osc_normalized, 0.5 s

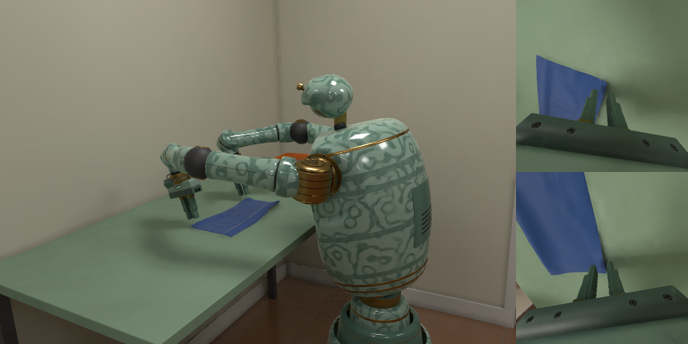R 596 -149 37, -28 -2 -96, 96 1 -28, 18. L 598 158 40, -28 -1 -96, 96 1 -28, 18. Base. Camera -395 1278 548, 53 -82 -24, -85 -53 -5

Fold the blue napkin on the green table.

[0.028, -0.001, 0.151, -0.001, -0.201, 0.001, 0.68, 0.025, 0.000, 0.147, 0.004, -0.183, -0.001, 0.67, 0.000, 0.000, 0.000]
